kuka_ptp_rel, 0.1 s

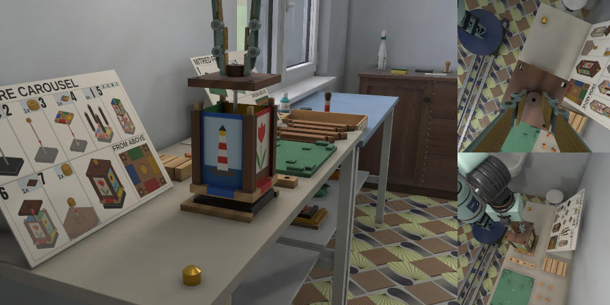R joints 17 30 105 0 45 -122, 724 -215 296, 0 0 -100, 97 25 0, 34. Torso joints 144. Camera 329 661 384, 41 -87 -27, -91 -43 0

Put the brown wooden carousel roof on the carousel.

PTP_REL {A1 0.00, A2 0.21, A3 0.08, A4 0.00, A5 -0.28, A6 0.00}
GRIP(23.0)
